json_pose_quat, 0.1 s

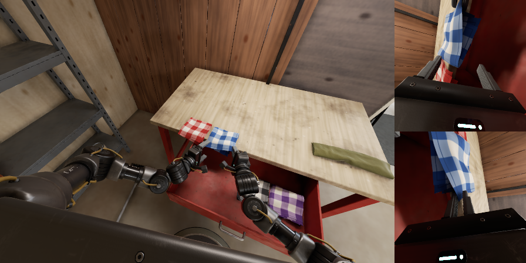R 555 -92 825, 93 19 -32, 34 -7 94, 13. L 540 49 811, 83 -45 -33, -33 7 -94, 85. Base. Camera 125 14 1458, 63 12 -77, 18 -98 0
{"right": {"position": [0.555, -0.092, 0.825], "rotation": [0.336, 0.557, 0.593, 0.474], "gripper": 0.013}, "left": {"position": [0.540, 0.049, 0.811], "rotation": [0.271, -0.449, 0.680, -0.512], "gripper": 0.085}, "base": [0.000, 0.000, 0.000]}

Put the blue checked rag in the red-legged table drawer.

{"right": {"position": [0.554, -0.092, 0.823], "rotation": [0.339, 0.555, 0.591, 0.477], "gripper": 0.008}, "left": {"position": [0.540, 0.049, 0.812]}}
